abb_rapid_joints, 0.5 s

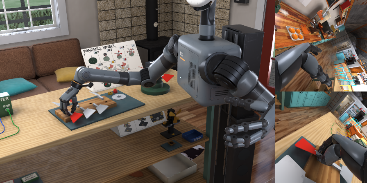R joints 20 37 -1 85 50 -69 -20, 632 -387 51, 0 1 -100, 92 39 1, 6, tips 17 35 123, 25 58 124, 6 59 124, -13 40 63. L joints -44 17 83 124 -70 65 -117, 236 530 408, 89 -45 -1, -42 -84 34, 96, tips 17 13 122, 29 -106 124, 6 -107 125, -18 -107 121. Torso joints 678. Base. Camera 623 1163 772, -21 -90 -38, -97 24 -3
T_ROB_R: MoveAbsJ [20.0,37.3,-1.4,84.8,50.1,-68.9,-19.7], vmax, fine, tool0;
T_ROB_R: g_MoveTo 6.5;
T_ROB_R: Set_thumb [16.7,35.5,122.8];
T_ROB_R: Set_index [24.5,58.2,124.4];
T_ROB_R: Set_middle [5.6,58.6,124.4];
T_ROB_R: Set_ring [-13.2,40.1,62.9];
T_ROB_L: MoveAbsJ [-43.7,17.0,82.6,124.1,-70.4,64.5,-116.8], vmax, fine, tool0;
T_ROB_L: g_MoveTo 96.0;
T_ROB_L: Set_thumb [16.8,12.6,122.0];
T_ROB_L: Set_index [29.1,-105.9,123.5];
T_ROB_L: Set_middle [5.6,-106.9,124.6];
T_ROB_L: Set_ring [-18.0,-107.0,121.0];
Set_torso [678.0];
Set_base [0.0,0.0,0.0];

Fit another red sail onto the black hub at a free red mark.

T_ROB_R: MoveAbsJ [16.1,40.2,2.7,93.8,50.9,-74.3,-15.4], vmax, fine, tool0;
T_ROB_R: g_MoveTo 0.0;
T_ROB_R: Set_thumb [19.5,56.5,114.4];
T_ROB_R: Set_index [23.5,47.6,120.5];
T_ROB_R: Set_middle [5.6,47.4,119.4];
T_ROB_R: Set_ring [-13.2,40.6,58.6];
T_ROB_L: MoveAbsJ [-43.8,16.8,82.8,124.2,-70.3,64.6,-116.9], vmax, fine, tool0;
